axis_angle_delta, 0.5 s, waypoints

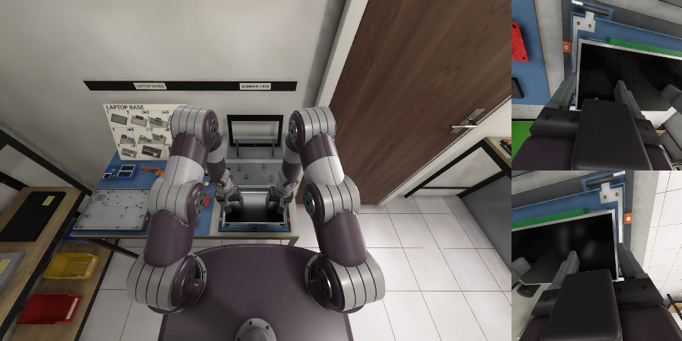R 383 -93 53, 0 11 -99, 0 -99 -11, 73. L 383 103 56, 0 -12 -99, -1 -99 12, 72. Base. Head 0 55. Camera 16 0 846, 57 0 -82, 0 -100 0

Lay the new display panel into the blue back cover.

right position: -0.1 0.2 -1.5; rotation: 0.91 -0.38 0.19 0.7; gripper: 7.2
left position: 0.0 -0.3 -1.4; rotation: -0.93 -0.32 -0.20 0.8; gripper: 7.1
base: 0.0 0.0 0.0
